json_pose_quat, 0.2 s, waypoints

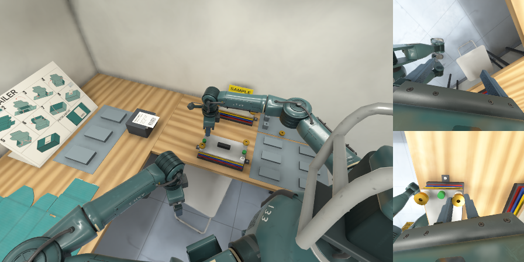R 574 -28 946, 0 -1 -100, 89 -46 0, 27. L 320 220 998, 0 0 -100, 100 -10 0, 110. Base. Camera 67 263 1654, 58 -26 -77, -39 -92 2
{"right": {"position": [0.574, -0.028, 0.946], "rotation": [0.002, 0.855, 0.519, -0.003], "gripper": 0.027}, "left": {"position": [0.320, 0.220, 0.998], "rotation": [0.002, 0.741, 0.672, 0.001], "gripper": 0.110}, "base": [0.000, 0.000, 0.000]}

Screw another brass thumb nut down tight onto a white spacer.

{"right": {"position": [0.575, -0.029, 0.947], "rotation": [0.003, 0.854, 0.520, -0.003], "gripper": 0.023}, "left": {"position": [0.320, 0.221, 0.998], "rotation": [-0.001, 0.740, 0.673, 0.000]}}
